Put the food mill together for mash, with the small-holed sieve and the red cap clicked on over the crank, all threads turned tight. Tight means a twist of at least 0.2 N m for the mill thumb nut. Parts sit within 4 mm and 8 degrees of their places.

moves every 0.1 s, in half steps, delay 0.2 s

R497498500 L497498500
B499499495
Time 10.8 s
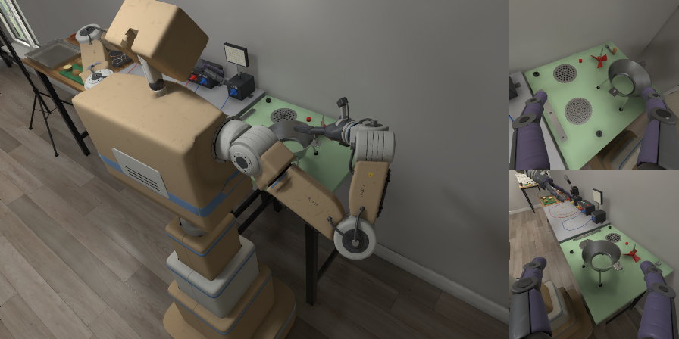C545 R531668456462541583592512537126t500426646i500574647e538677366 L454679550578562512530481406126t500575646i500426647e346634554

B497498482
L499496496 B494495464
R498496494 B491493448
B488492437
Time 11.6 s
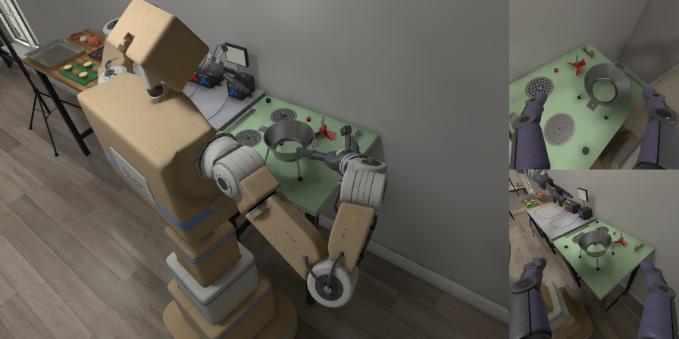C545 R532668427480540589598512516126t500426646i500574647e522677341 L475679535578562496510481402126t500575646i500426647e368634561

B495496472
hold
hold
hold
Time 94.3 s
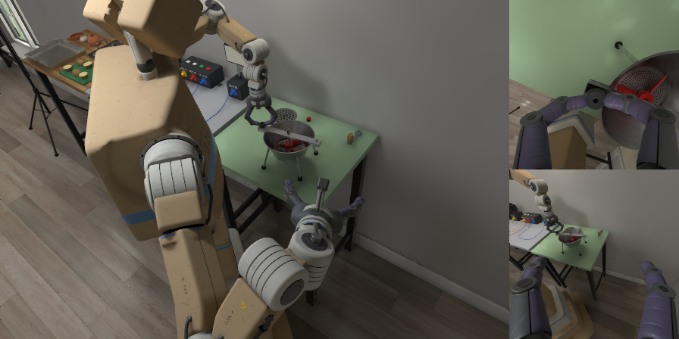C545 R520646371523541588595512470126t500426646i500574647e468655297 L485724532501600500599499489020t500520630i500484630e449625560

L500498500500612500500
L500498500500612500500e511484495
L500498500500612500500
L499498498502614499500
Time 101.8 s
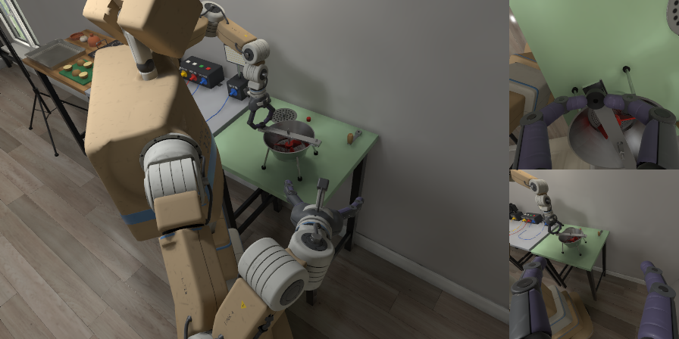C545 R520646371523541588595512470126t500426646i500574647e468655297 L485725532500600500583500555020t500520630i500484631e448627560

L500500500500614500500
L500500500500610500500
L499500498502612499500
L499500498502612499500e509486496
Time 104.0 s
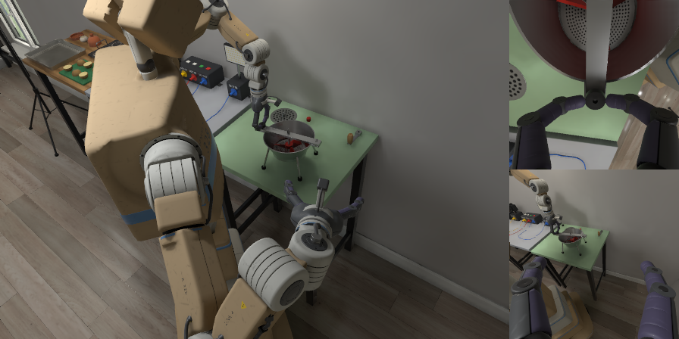C545 R520646371523541588595512470126t500426646i500574647e468655297 L486725532501600499459500409026t500523630i500481631e452620558

L496498501500402500500
L496498501500392500500t500498500
L496498501500386500500i500501500
L497498499500388500500t500499500
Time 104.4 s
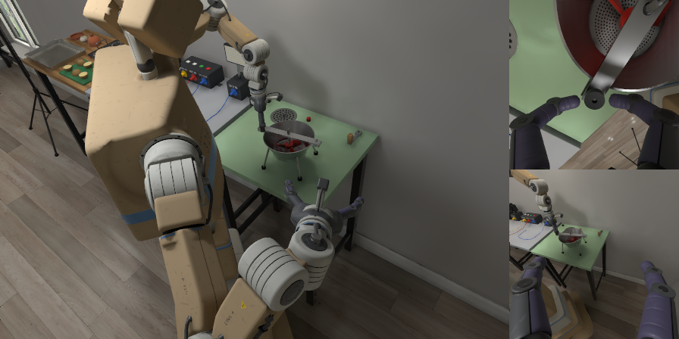C545 R520646371523541588595512470126t500426646i500574647e468655297 L485725532501600500503500400035t500526630i500475631e451622559

L497498499500390500500e500504500
L497498499500386500500
L496498498500386500500
L496498498500388500500
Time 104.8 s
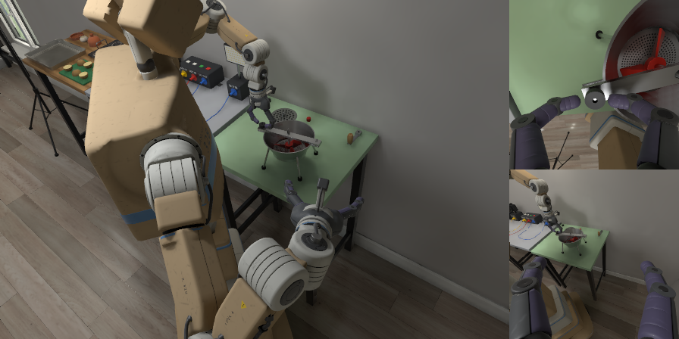C545 R520646371523541588595512470126t500426646i500574647e468655297 L485725532501600500581499441033t500525630i500476631e450624559

L499496498499386498500
L497498499497388499500
L499498498497388499500e500504500
L499498498500388500500
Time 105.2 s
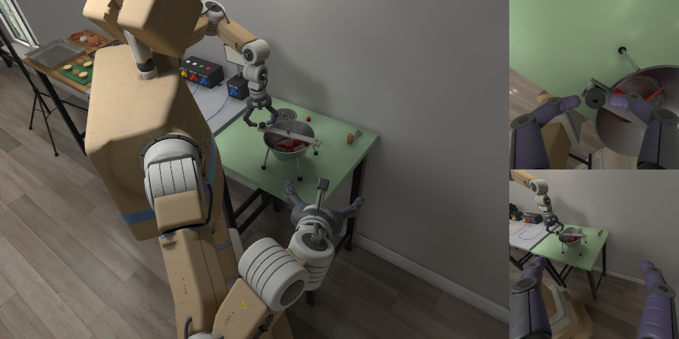C545 R520646371523541588595512470126t500426646i500574647e468655297 L485725532501600500598499518033t500525630i500476631e449626560

L499498498500386500500
L499498498498388501500
L500498500498388501500
L500498500500388500500
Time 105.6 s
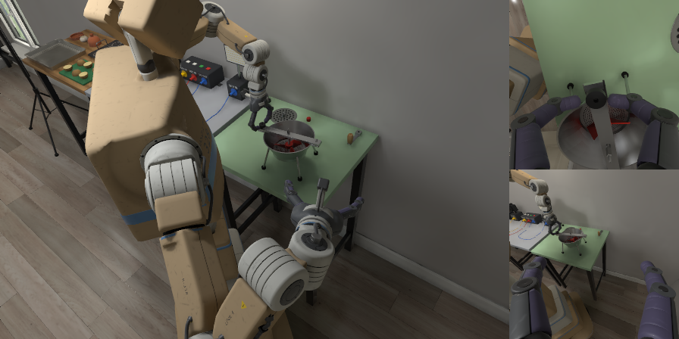C545 R520646371523541588595512470126t500426646i500574647e469655297 L485725531501600500555500583033t500525630i500476631e449628560

L500498500500388500500
L498498501500388500500e500502500
L498498501499386498500
L500498500497388499500
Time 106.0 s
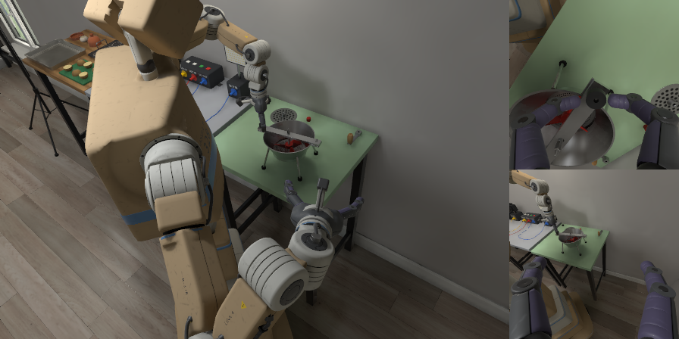C545 R520646371523541588595512470126t500426646i500574647e469655297 L486725531501600500489500599033t500525630i500476631e448630560

L498498501498388501500
L498496501498386501500
L498498501500386500500
L498498501500386500500e497506499
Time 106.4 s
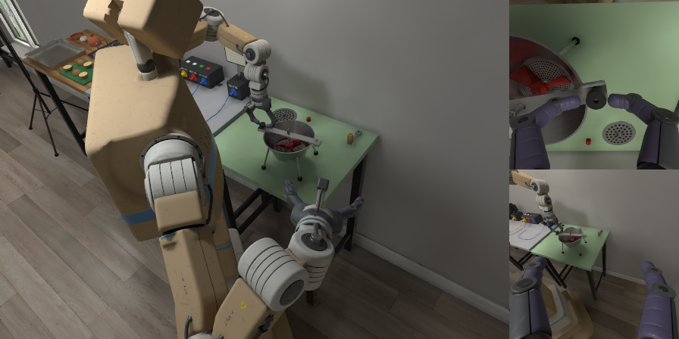C545 R520646371523541588595512470126t500426646i500574647e468655297 L486725531500600500415500553033t500525630i500476631e447632560

L497498502500390500500
L498496501499410498500
L497498502499436498500
L498498501500464500500
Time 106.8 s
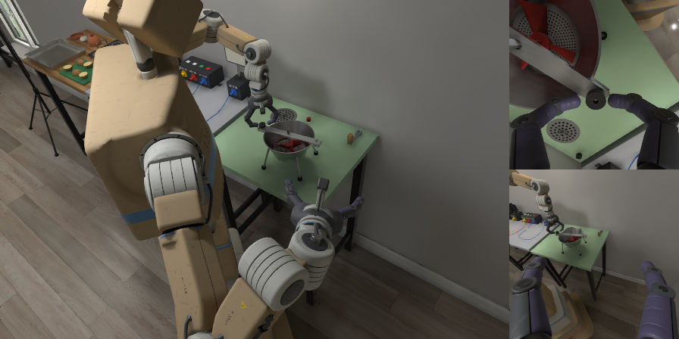C545 R520646371523541588595512470126t500426646i500574647e468655297 L486725532500600500401500485033t500525630i500476631e447633560

L498498501500486500500
hold
L497498499
Lt500496500i500506500
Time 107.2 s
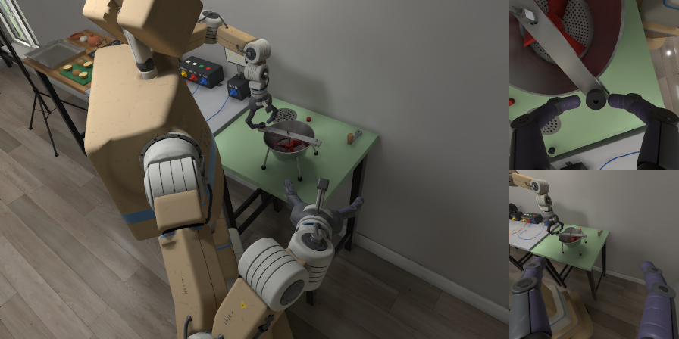C545 R520646371523541588595512470126t500426646i500574647e468655297 L486725532501600500411501455033t500525630i500476631e446634560

hold
L497498499500502500500t500496500
Lt500502500i500506500
L498498501500502500500i500506500
L498498501500504500500t500501499i500501499
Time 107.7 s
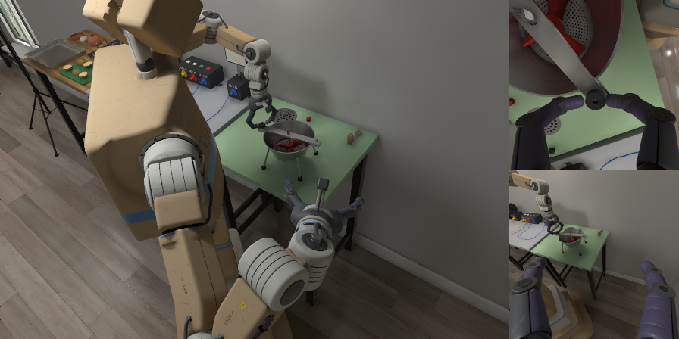C545 R520646371523541588595512470126t500426646i500574647e468655297 L486725532501600500410501456025t500522630i500481631e446634560

L497498499500508500500t500494497i500509495
L496498501500522500500t500490496i500513492
L497496499500540500500e507488500
L497496499500570500500t500491497i500514493
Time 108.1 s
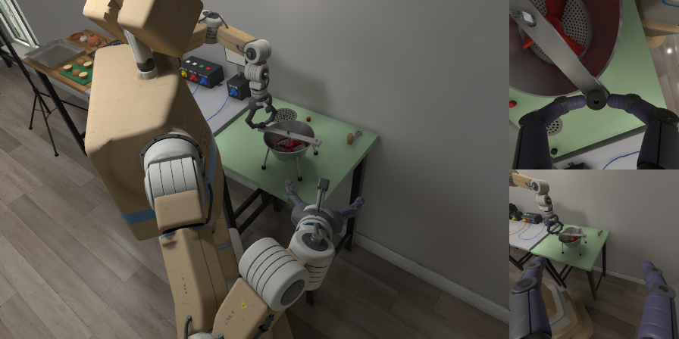C545 R521646371523541588595512470126t500426646i500574647e468655297 L486725532501600500409500458024t500524630i500483631e446634560

L497498499502596499500
L497498499502610499500t500490496i500515492
L497498499502614499500t500488494i500518489
L497498499500612500500t500487493i500521487
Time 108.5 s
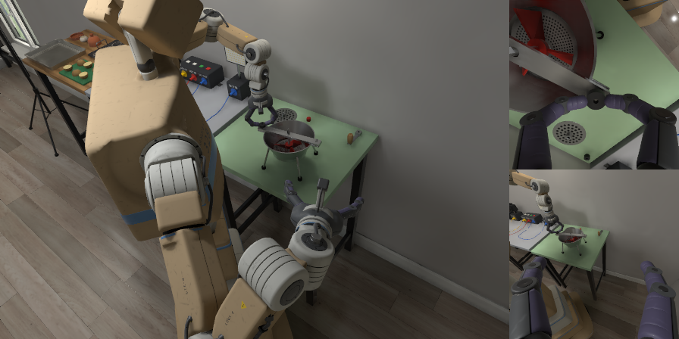C545 R520646371523541588595512470126t500426646i500574647e468655297 L486725532500600500400500494020t500521630i500484630e447632560

L497498499500612500500t500485492i500524485
L497498499500612500500t500483490i500526482e506490498
L497498499502614499500t500482489i500528480
L497498499502612499500
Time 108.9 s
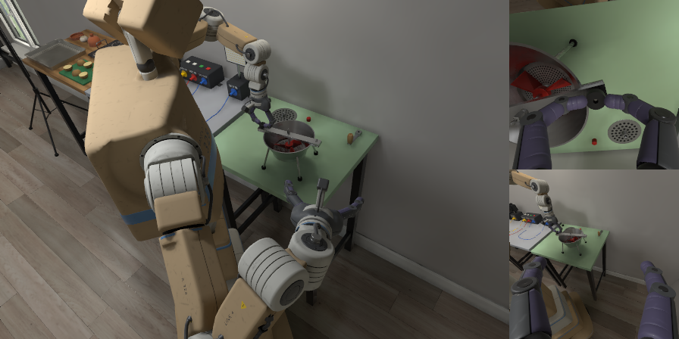C545 R520646371523541588595512470126t500426646i500574647e468655297 L486725531501600500433500574020t500520630i500484631e447632560

L497498499500612500500e506490498
L497498499500612500500
L497498499500614500500
L498498501500614500500
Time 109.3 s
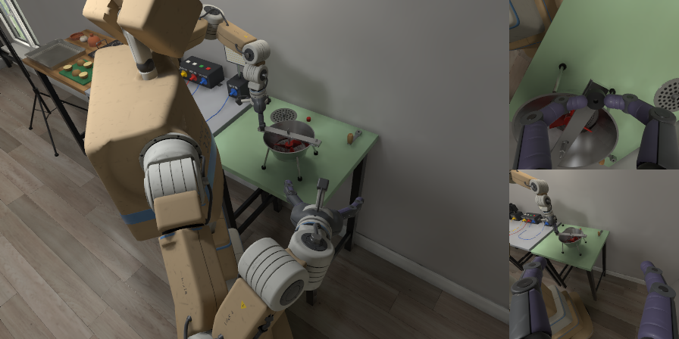C545 R520646371523541588595512470126t500426646i500574647e468655297 L485725531501600500497500600020t500520630i500484631e448629560

L498498501502612499500e508488497
L497498499502614499500
L499498498502612499500
L500498500500612500500
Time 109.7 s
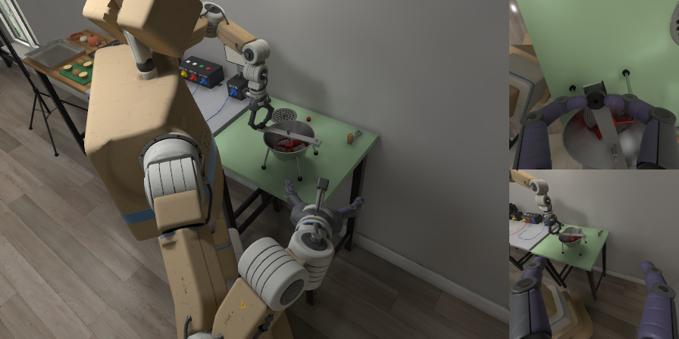C545 R520646371523541588595512470126t500426646i500574647e468655297 L485725532501600500577500564020t500520630i500484631e449627560

L499498498500612500500
L499498498500614500500e508488497
L499498498500614500500
L499498498500614500500
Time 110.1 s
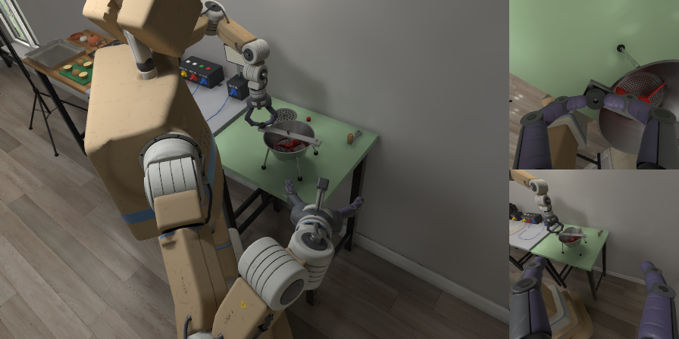C545 R520646371523541588595512470126t500426646i500574647e468655297 L485725532501600500599499489020t500520630i500484631e449626560

L499498498502612499500
L499498498502614499500
L499498498500614500500e513484494
L499498498500614500500
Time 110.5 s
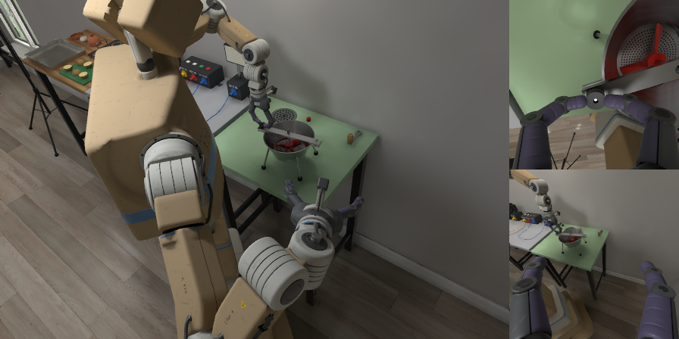C545 R520646371523541588595512470126t500426646i500574647e468655297 L485725532501600500561500421020t500520630i500484631e450624559

L499498498500608500500
L497498499500592500500
L496498498500566500500
L496498498500536500500t500483490i500526482
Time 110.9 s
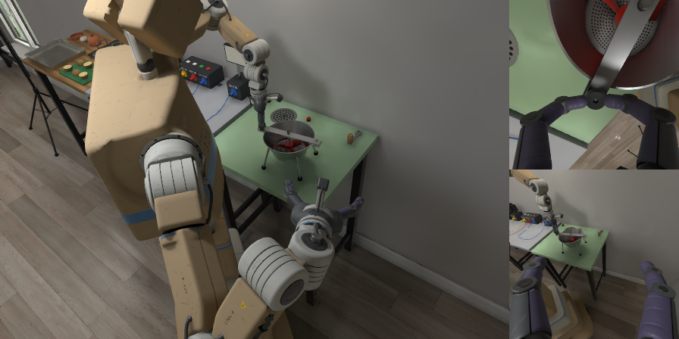C545 R520646371523541588595512470126t500426646i500574647e468655297 L486725532501600500495500400020t500520630i500484631e452621558

Lt500486492i500522486
Lt500484491i500525484
Lt500483489i500527481
Lt500486492i500522486
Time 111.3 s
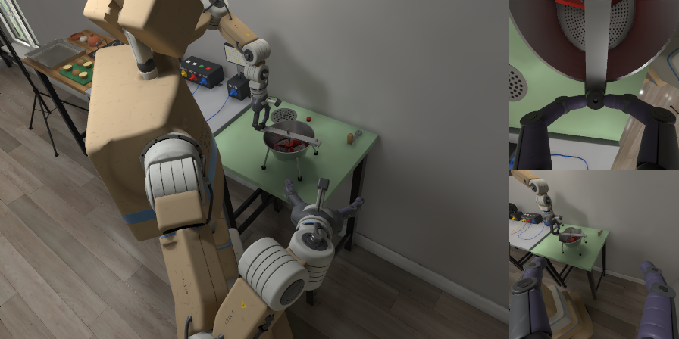C545 R520646371523541588595512470126t500426646i500574647e468655297 L486725532501600500456500410020t500520630i500484631e452620558

Lt500495497i500509496
L497498499500498500500t500501500i500499500
L497498499500496500500t500504500i500497500
L496498501500492500500t500506501i500495500
L496498501500478500500t500507500i500492499
L497498499500458500500t500503500
L498498501500428500500t500500499i500496500
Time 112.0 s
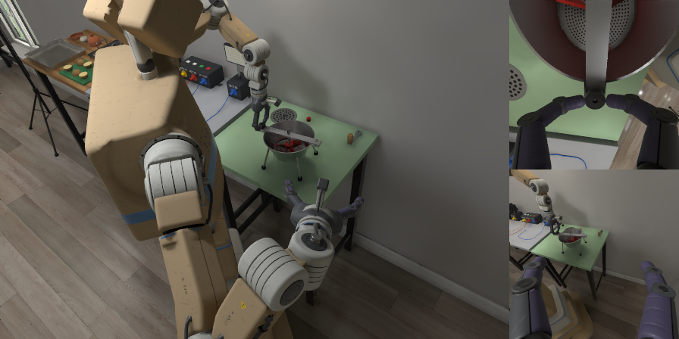C545 R520646371523541588595512470126t500426646i500574647e468655297 L486725532500600500457500410024t500522630i500481631e452620558

L497498502500402500500t500498500i500499500
L496498501500390500500
L494498499500388500500e498506501
L496498498500388500500
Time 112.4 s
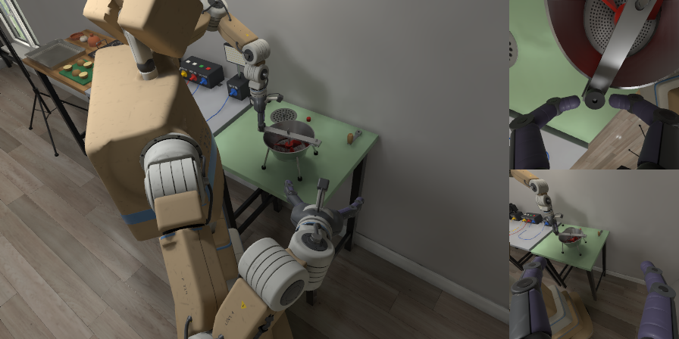C545 R520646371523541588595512470126t500426646i500574647e468655297 L486725532500600500494500400035t500526630i500475631e451622559

L497498499500386500500
L497498499499386498500
L497498499499388498500
L497498499500386500500
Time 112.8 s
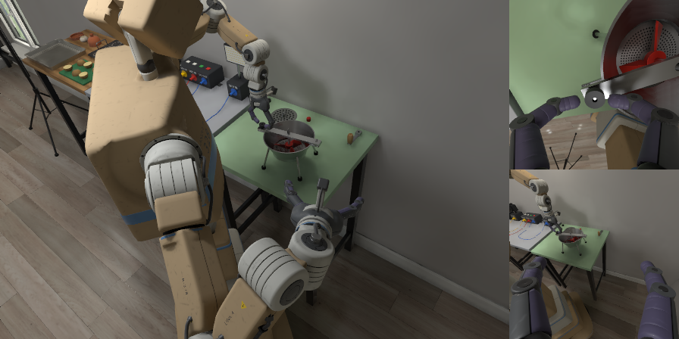C545 R520646371523541588595512470126t500426646i500574647e469655297 L485725532500600500575500434034t500525630i500475631e450624559

L499498498500388500500e503504498
L498498497498388501500
L498498497498386501500
L497498499500388500500
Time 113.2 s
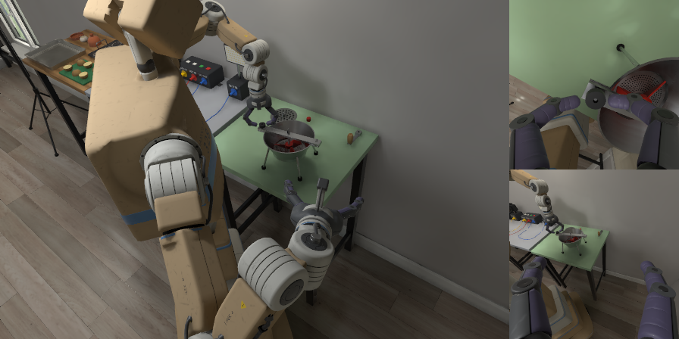C545 R520646371523541588595512470126t500426646i500574647e468655297 L485725532501600500600499507034t500525630i500475631e449626560

L499498498500386500500
L500498500499388498500
L500498500499386498500e500504500
L500498500498386501500
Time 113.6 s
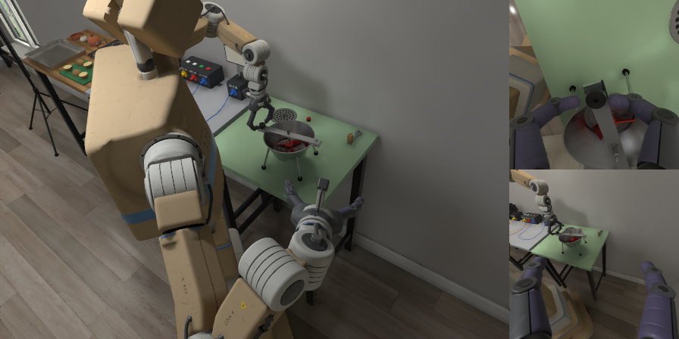C545 R520646371523541588595512470126t500426646i500574647e468655297 L485725531501600500564500577034t500525630i500475631e448628560

L499498498498388501500
L498498501500386500500
L498498501500390500500
L498498501498390501500
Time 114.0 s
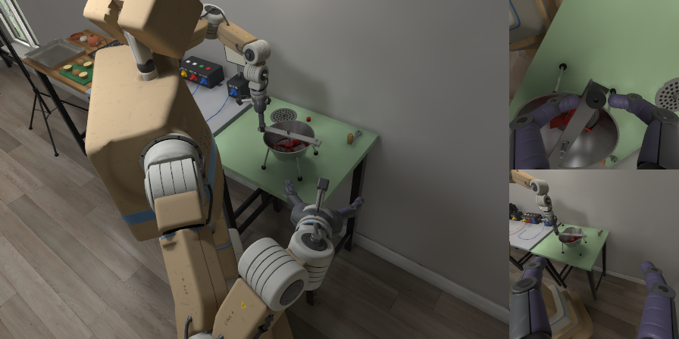C545 R520646371523541588595512470126t500426646i500574647e468655297 L486725531501600500488500599034t500525630i500475631e448630560

L498498501499388498500e499506498
L499498503499384498500
L498498501500386500500
L498498501498386501500
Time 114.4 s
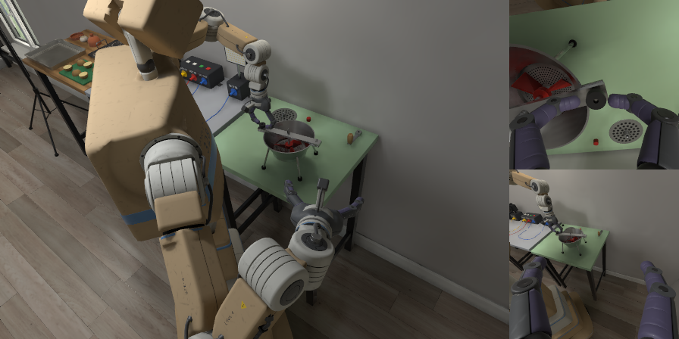C545 R520646371523541588595512470126t500426646i500574647e468655297 L486725531500600500427500569034t500525630i500475631e447632560

L498498501500390500500e500504500
L497498502500408500500
L498496501499434498500
L498496501499462498500
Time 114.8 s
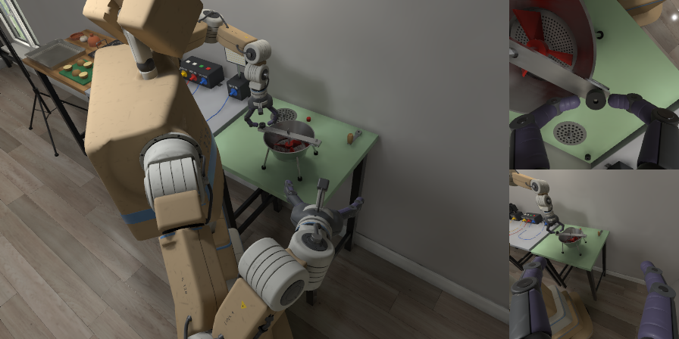C545 R520646371523541588595512470126t500426646i500574647e468655297 L486725532500600500401500485034t500525630i500475631e447633560

L497498499
hold
hold
Lt500495500i500505500
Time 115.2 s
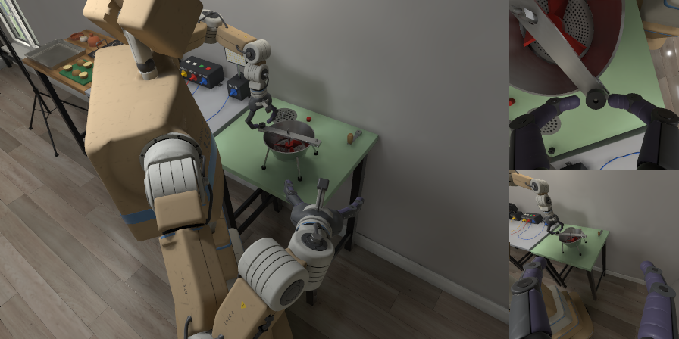C545 R520646371523541588595512470126t500426646i500574647e468655297 L486725532501600500411501455034t500525630i500475631e446634560

hold
L498498501500502500500i500505500
L498498501500504500500t500502500i500505500
L498498501500504500500t500503500i500505500
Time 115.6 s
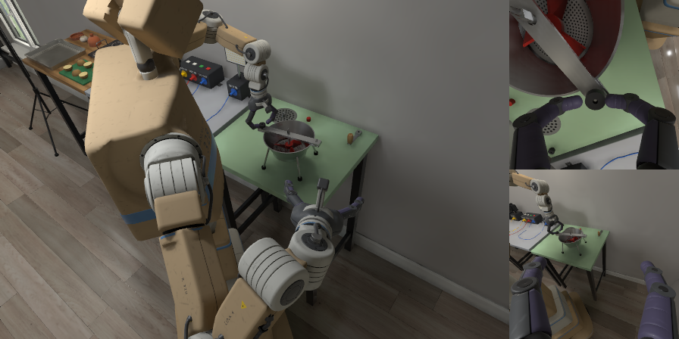C545 R520646371523541588595512470126t500426646i500574647e468655297 L486725532501600500410501456026t500521630i500479631e446634560

L498498501500506500500i500505500
L497498499500520500500i500505500
L497498499500540500500t500492497i500510495
L496498498500568500500t500485493i500519488
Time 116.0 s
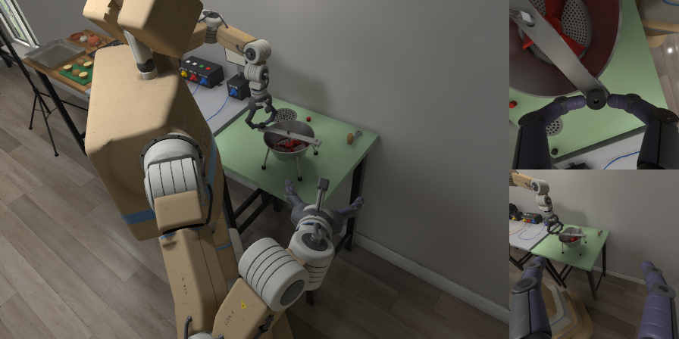C545 R521646371523541588595512470126t500426646i500574647e468655297 L486725532501600500408501460024t500524630i500483631e446634560

L495498496500594500500t500480489i500526480
L496496498502606499500t500482490e509486499
L496496498502610499500t500481489i500528480
L496498498502608499500
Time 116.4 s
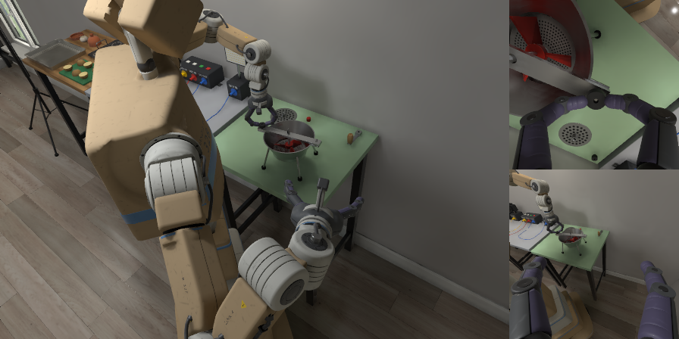C545 R520646371523541588595512470126t500426646i500574647e468655297 L486725532501600500401501512020t500521629i500484630e446633560

L496498498500608500500
L496498498500610500500
L496498498500610500500
L497498499502610499500
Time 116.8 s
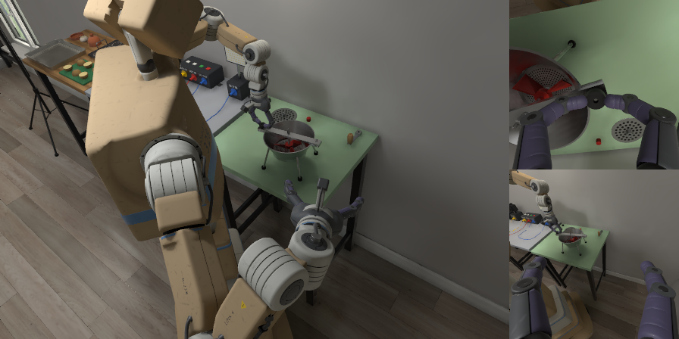C545 R520646371523541588595512470126t500426646i500574647e468655297 L486725531501600500437501578020t500520630i500484631e447631560

L497498499502608499500e508488497
L496498501502608499500
L496498501500610500500
L496498501500610500500
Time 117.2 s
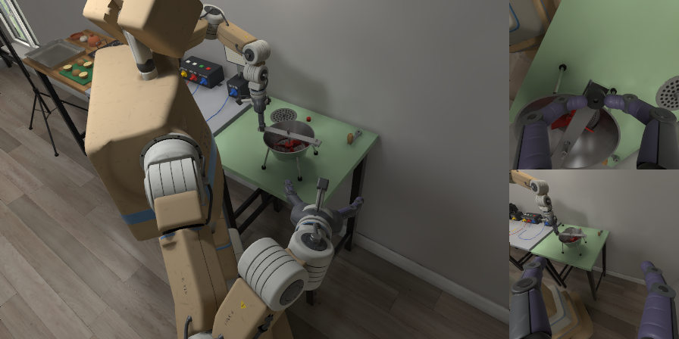C545 R520646371523541588595512470126t500426646i500574647e468655297 L485725531501600500510500599020t500520630i500484631e448630560

L498498501502610499500
L498498501502612499500e508490497
L498498501502610499500
L498498501500610500500
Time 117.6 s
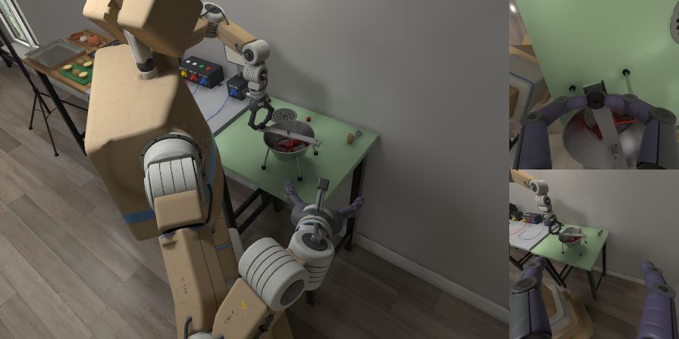C545 R520646371523541588595512470126t500426646i500574647e468655297 L485725531501600500571500571020t500520630i500484631e448628560

L498498501500608500500
L498498501502600499500t500483490i500526482e508488497
L498498501502594499500t500482490i500527481
L498498501500588500500t500481489i500528480
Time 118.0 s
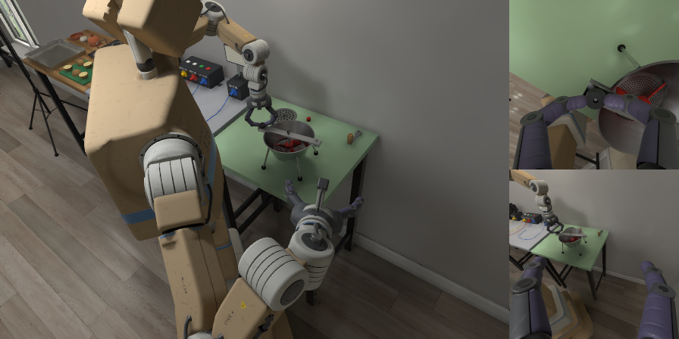C545 R520646371523541588595512470126t500426646i500574647e468655297 L485725532501600500600499492020t500520630i500484631e449626560

L500500500500582500500t500483490i500526482
L499500498502578499500t500482489i500528480
L499502498502574499500t500483490i500526482
L499502498500572500500t500482489i500529480
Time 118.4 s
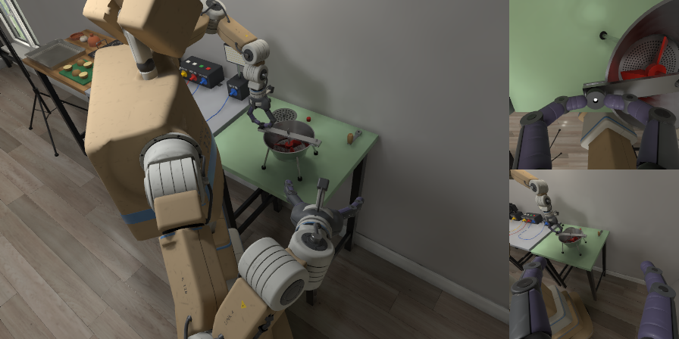C545 R520646371523541588595512470126t500426646i500574647e468655297 L485725532501600500577499436020t500520630i500484631e450624559

L497502499500568500500
L499502498500568500500e511490495
L499502498500566500500
L499502498500564500500
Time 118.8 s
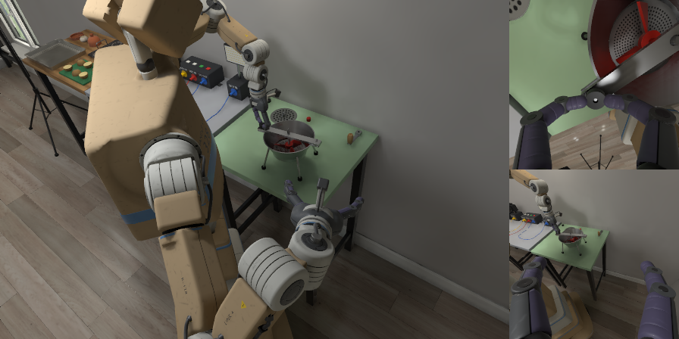C545 R520646371523541588595512470126t500426646i500574647e468655297 L485725532501600500537500407020t500520630i500484631e450624559

L499502498500562500500
L500502500500560500500
L502502499500558500500
L499502498502556499500
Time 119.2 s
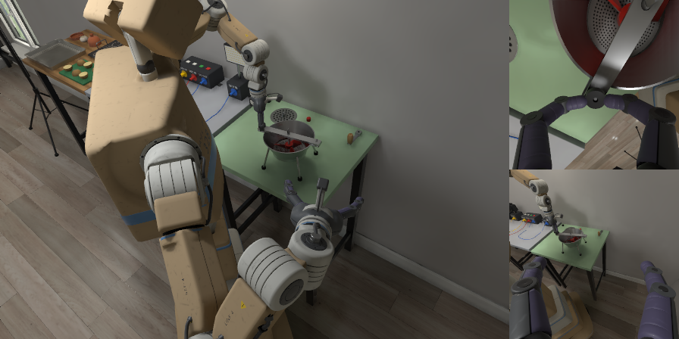C545 R520646371523541588595512470126t500426646i500574647e469655297 L485725532501600500493500400020t500520630i500484631e452622559

L497502499502550499500
L497502499500532500500
hold
hold
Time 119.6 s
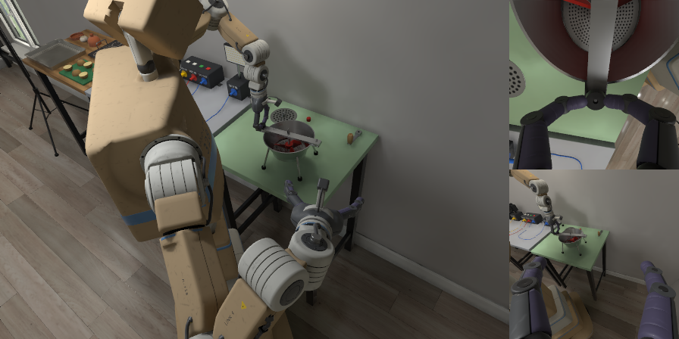C545 R520646371523541588595512470126t500426646i500574647e469655297 L486725532501600500459500409020t500520629i500484631e452621558

hold
Lt500490495i500516491
Lt500500499i500501500
Lt500502500i500498500
Lt500505500i500496500
L496500501t500508502i500491500
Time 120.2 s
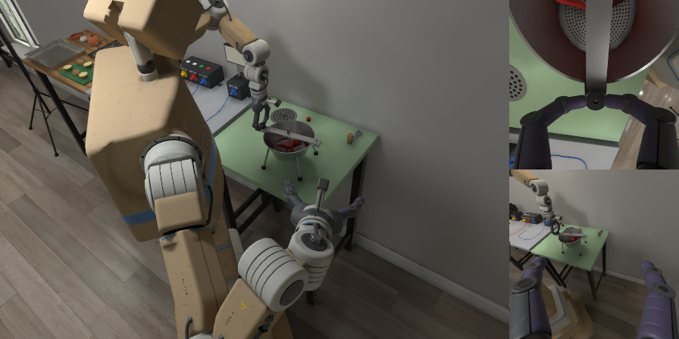C545 R520646371523541588595512470126t500426646i500574647e469655297 L486725532501600500457500410020t500520629i500484631e452621558

Lt500507501i500491500
Lt500501500i500494499
Li500498499
hold
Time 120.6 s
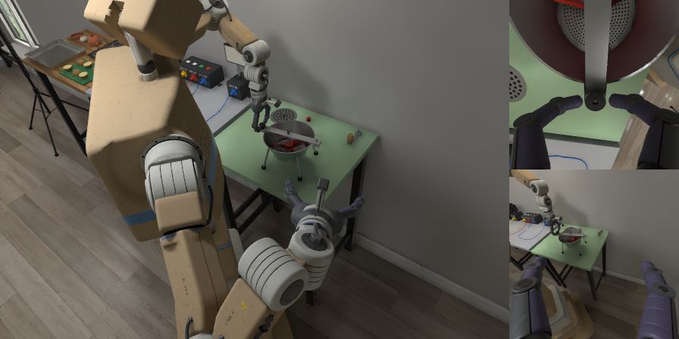C545 R520646371523541588595512470126t500426646i500574647e469655297 L486726532501600500456500410035t500528631i500476631e452621558

Li500501500
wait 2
L497490499
L497478499
L497458499
